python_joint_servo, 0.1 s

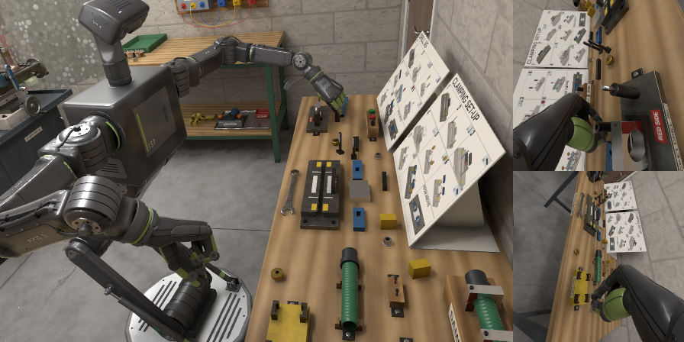R joints 83 86 -62 95 110 -74 -65, 453 -449 201, 35 -20 -91, 40 91 -4, 0, tips 14 37 123, 19 48 125, 6 44 68, -10 41 60, -22 40 55. L joints 80 85 -89 85 106 -38 -64, 504 532 46, 33 33 -89, -70 72 1, 5, tips 15 -33 124, 15 -62 125, 7 -44 69, -10 -40 62, -21 -40 56. Torso joints 383. Base. Camera 748 -837 703, -34 77 -54, 94 33 -12
right.servo_j([1.445, 1.503, -1.081, 1.656, 1.919, -1.293, -1.133])
right.gripper.move(0.000)
right.move_thumb(0.014, 0.037, 0.123)
right.move_index(0.019, 0.048, 0.125)
right.move_middle(0.006, 0.044, 0.068)
right.move_ring(-0.010, 0.041, 0.060)
right.move_little(-0.022, 0.040, 0.055)
left.servo_j([1.403, 1.482, -1.561, 1.485, 1.846, -0.669, -1.111])
left.gripper.move(0.005)
left.move_thumb(0.015, -0.033, 0.124)
left.move_index(0.015, -0.062, 0.125)
left.move_middle(0.007, -0.044, 0.069)
left.move_ring(-0.010, -0.040, 0.062)
left.move_little(-0.021, -0.040, 0.056)
torso.move(0.383)
base.move(0.000, 0.000, 0.000)

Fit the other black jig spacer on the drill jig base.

right.move_thumb(0.015, 0.041, 0.122)
right.move_index(0.019, 0.050, 0.125)
right.move_ring(-0.010, 0.042, 0.061)
right.move_little(-0.021, 0.040, 0.055)
left.servo_j([1.435, 1.520, -1.527, 1.518, 1.802, -0.720, -1.044])
left.gripper.move(0.000)
left.move_thumb(0.017, -0.049, 0.119)
left.move_index(0.018, -0.047, 0.120)
left.move_middle(0.007, -0.044, 0.067)
left.move_ring(-0.010, -0.040, 0.059)
left.move_little(-0.021, -0.040, 0.054)
